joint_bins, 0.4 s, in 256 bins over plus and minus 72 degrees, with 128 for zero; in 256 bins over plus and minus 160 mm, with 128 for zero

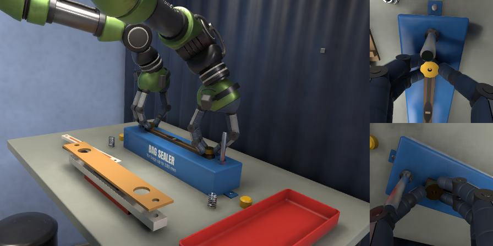R joints -18 20 55 -39 -72 -89, 570 -121 84, -3 4 -100, -49 87 5, 13, tips 0 -14 144, 12 16 146, -12 16 146. L joints -15 12 66 -11 -42 -163, 572 106 84, -5 0 -100, 100 -5 -5, 15, tips 0 17 144, 12 -16 146, -12 -15 146. Torso joints 835. Base. Camera 83 -554 313, 66 71 -26, 74 -67 7

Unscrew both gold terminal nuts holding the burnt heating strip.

133 117 144 150 166 53 0 128 131 125 128 125 126 128 125 126 121 136 118 87 96 218 0 128 124 126 128 131 127 128 131 127 128 128 128 128
